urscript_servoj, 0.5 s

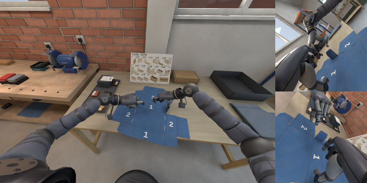R joints 54 33 -55 91 81 -63 -32, 556 -57 114, 5 12 -99, 26 96 13, 40, tips 14 9 116, 15 84 117, 6 43 74, -10 40 66, -22 39 60. L joints 27 46 -38 109 95 -38 -61, 509 87 125, 39 -45 -80, -12 84 -53, 39, tips 15 -10 115, 15 -84 117, 6 -43 74, -10 -40 66, -21 -39 60. Torso joints 719. Base. Head 11 43. Camera 132 17 616, 72 14 -68, 20 -98 0
servoj([0.9367, 0.5732, -0.9599, 1.5944, 1.4135, -1.0991, -0.5606]) # right
rq_move(149) # right
set_thumb([0.014, 0.009, 0.116]) # right
set_index([0.015, 0.084, 0.117]) # right
set_middle([0.006, 0.043, 0.074]) # right
set_ring([-0.010, 0.040, 0.066]) # right
set_little([-0.022, 0.039, 0.060]) # right
servoj([0.4625, 0.8077, -0.6665, 1.9047, 1.6559, -0.6577, -1.0666]) # left
rq_move(151) # left
set_thumb([0.015, -0.010, 0.115]) # left
set_index([0.015, -0.084, 0.117]) # left
set_middle([0.006, -0.043, 0.074]) # left
set_ring([-0.010, -0.040, 0.066]) # left
set_little([-0.021, -0.039, 0.060]) # left
set_torso([0.719])
set_base([0.000, 0.000, 0.0000])
set_head([0.1999, 0.7514])

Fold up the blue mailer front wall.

servoj([0.9084, 0.5167, -1.0826, 1.5661, 1.4071, -1.1500, -0.6983]) # right
rq_move(150) # right
set_thumb([0.015, 0.009, 0.116]) # right
set_index([0.015, 0.084, 0.116]) # right
set_middle([0.006, 0.044, 0.074]) # right
set_little([-0.021, 0.039, 0.060]) # right
servoj([-0.0131, 0.7704, -0.3487, 2.0311, 2.0778, -0.7186, -1.8708]) # left
set_thumb([0.014, -0.010, 0.115]) # left
set_index([0.015, -0.084, 0.116]) # left
set_ring([-0.010, -0.040, 0.067]) # left
set_little([-0.021, -0.040, 0.060]) # left
set_base([0.000, 0.000, 0.0002])
